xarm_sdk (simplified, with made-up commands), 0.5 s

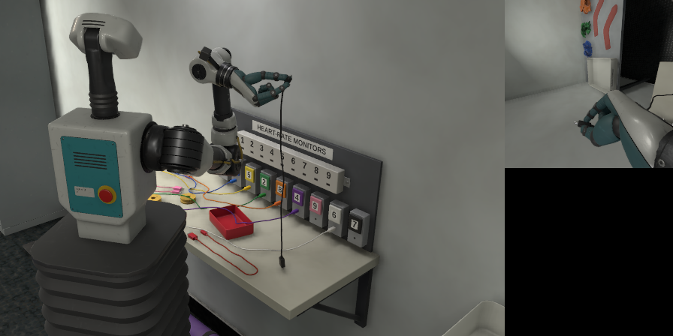R 195 -394 1471, 17 -95 27, -59 -32 -74, 0, tips 15 36 124, 16 56 125, 6 45 63, -10 43 56, -22 42 51. Base. Camera -1129 -625 1829, 89 21 -41, 23 -97 1
arm.set_servo_cartesian([194.9, -393.8, 1471.2, -69.6, -38.1, 177.3])
arm.set_gripper_position(0)
arm.move_thumb(15.1, 36.2, 124.0)
arm.move_index(16.4, 56.2, 125.4)
arm.move_middle(6.3, 44.8, 62.6)
arm.move_ring(-10.4, 42.8, 56.2)
arm.move_little(-21.9, 41.6, 51.1)
base.move(0.0, 0.0, 0.0)

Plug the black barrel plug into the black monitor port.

arm.set_servo_cartesian([194.4, -393.4, 1452.2, -69.6, -38.0, 177.3])
arm.move_thumb(21.2, 66.4, 109.9)
arm.move_index(22.1, 25.9, 108.9)
arm.move_middle(6.3, 44.8, 62.4)
arm.move_ring(-10.6, 43.0, 56.1)
arm.move_little(-21.2, 40.8, 51.7)
